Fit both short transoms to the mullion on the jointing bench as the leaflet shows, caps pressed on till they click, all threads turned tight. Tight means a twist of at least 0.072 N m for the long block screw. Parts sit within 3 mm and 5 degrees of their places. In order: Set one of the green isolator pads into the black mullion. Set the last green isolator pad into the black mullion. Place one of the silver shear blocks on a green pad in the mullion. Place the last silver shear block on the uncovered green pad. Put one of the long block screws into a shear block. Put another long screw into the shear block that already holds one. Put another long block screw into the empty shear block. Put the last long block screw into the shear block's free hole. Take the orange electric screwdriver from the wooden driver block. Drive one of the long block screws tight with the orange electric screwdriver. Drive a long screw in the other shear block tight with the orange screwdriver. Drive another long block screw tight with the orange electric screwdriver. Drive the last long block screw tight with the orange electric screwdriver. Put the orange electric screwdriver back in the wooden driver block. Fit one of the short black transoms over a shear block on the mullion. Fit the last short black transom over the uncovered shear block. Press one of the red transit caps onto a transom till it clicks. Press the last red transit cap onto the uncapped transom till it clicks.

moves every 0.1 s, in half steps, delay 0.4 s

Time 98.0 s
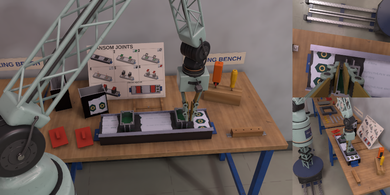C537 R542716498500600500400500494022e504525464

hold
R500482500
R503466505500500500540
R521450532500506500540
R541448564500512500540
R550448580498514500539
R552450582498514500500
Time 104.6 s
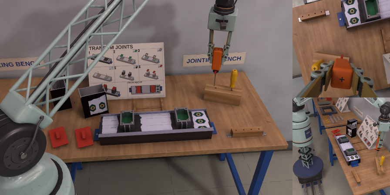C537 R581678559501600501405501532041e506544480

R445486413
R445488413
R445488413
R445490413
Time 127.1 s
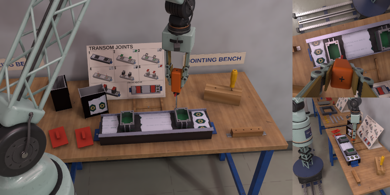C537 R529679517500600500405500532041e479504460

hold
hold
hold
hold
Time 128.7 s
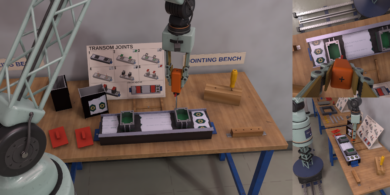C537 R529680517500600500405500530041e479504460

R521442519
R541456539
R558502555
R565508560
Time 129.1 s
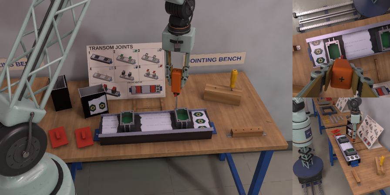C537 R529680517500600500405500530041e479504459

R570502565
R577510573
R580514577
R579514575
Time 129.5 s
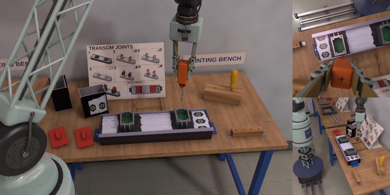C537 R540673527498600498405499532041e483509463

R579514575
R580514577
R580516577
R579518575
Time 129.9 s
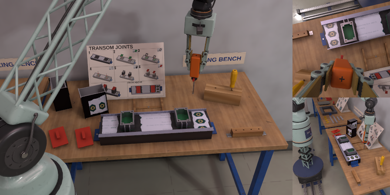C537 R556675543498600498405499532041e493523472

R571522566
R560524557
R541522539
R524516521
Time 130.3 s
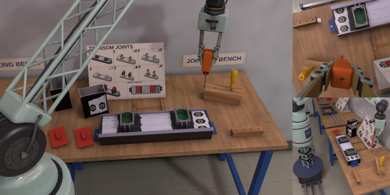C537 R573678559498600498405499532041e503542482

R508508508
hold
hold
hold
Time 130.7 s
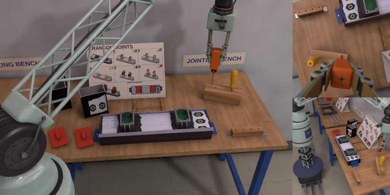C537 R582683567499600499405499532041e508555487

hold
R506500499
R514502497
R517504494
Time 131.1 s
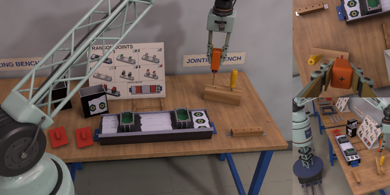C537 R582684568500600500405500532041e508555487

R517508494
R512520497
R504532501
R500542502
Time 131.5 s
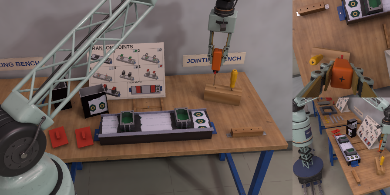C537 R584684568500600500405500532041e509557487

R500544502
R500544502
R500536500
R500524500
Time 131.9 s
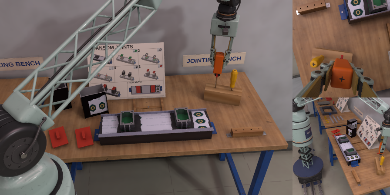C537 R586690567500600500405500532041e511560487

R500518500
R500516500
R500512500
R500504500
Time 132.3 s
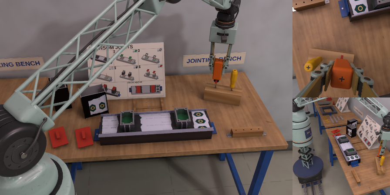C537 R586699567500600500405500532041e513566489

hold
hold
R500500500500500500524
hold
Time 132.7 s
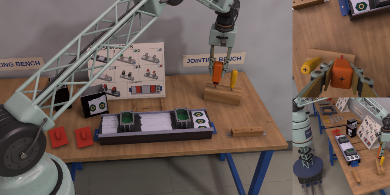C537 R586702567500600500405500532041e513567489

hold
hold
hold
hold
hold
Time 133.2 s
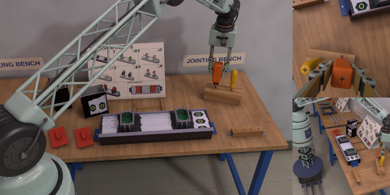C537 R586702567500600500405500532061e513568490

hold
R500482500
R500458500
R500424500
R500408500
R498408500
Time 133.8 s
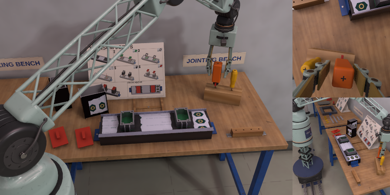C537 R586702567500600500405500532066e513567489

R494426500498500500532
R467460500498496500500
R436486500499494502500
R415496499500492500500
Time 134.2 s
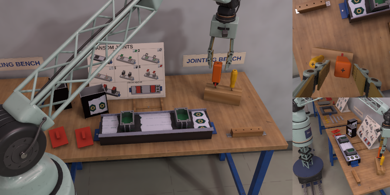C537 R587688567500600500405500532066e511560487

R407496499500490500500
R396498498498490500500
R392502499499490502500
R388506500499490502500
